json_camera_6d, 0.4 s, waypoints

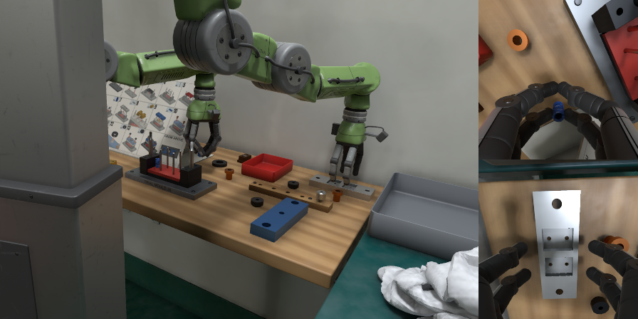R 291 40 1011, -7 95 31, -53 23 -82, 70, tips 18 -43 147, 18 43 147, -18 43 147, -18 -43 146. L -106 -27 1064, -6 94 32, -90 9 -43, 0, tips 18 6 146, 18 -7 147, -18 -13 147, -18 14 147. Base. Camera 388, 7 -95 -32
{"right": {"position": [0.291, 0.040, 1.011], "rotation": [0.848, 0.220, -0.482, -0.525, 0.233, -0.818], "gripper": 0.070, "thumb": [0.018, -0.043, 0.147], "index": [0.018, 0.043, 0.147], "middle": [-0.018, 0.043, 0.147], "ring": [-0.018, -0.043, 0.146]}, "left": {"position": [-0.106, -0.027, 1.064], "rotation": [0.438, 0.316, -0.841, -0.897, 0.087, -0.434], "gripper": 0.000, "thumb": [0.018, 0.006, 0.146], "index": [0.018, -0.007, 0.147], "middle": [-0.018, -0.013, 0.147], "ring": [-0.018, 0.014, 0.147]}, "base": [0.000, 0.000, 0.000]}

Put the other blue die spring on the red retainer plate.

{"right": {"position": [0.291, 0.040, 1.011], "rotation": [0.848, 0.219, -0.482, -0.525, 0.233, -0.818], "gripper": 0.070, "thumb": [0.018, -0.043, 0.147], "index": [0.018, 0.044, 0.147], "middle": [-0.018, 0.043, 0.147], "ring": [-0.018, -0.043, 0.146]}, "left": {"position": [-0.114, -0.039, 1.042], "rotation": [0.004, 0.321, -0.947, -0.998, -0.063, -0.026], "gripper": 0.000, "thumb": [0.018, 0.003, 0.145], "index": [0.018, -0.002, 0.145], "middle": [-0.018, -0.006, 0.145], "ring": [-0.018, 0.007, 0.145]}, "base": [0.000, 0.000, 0.000]}
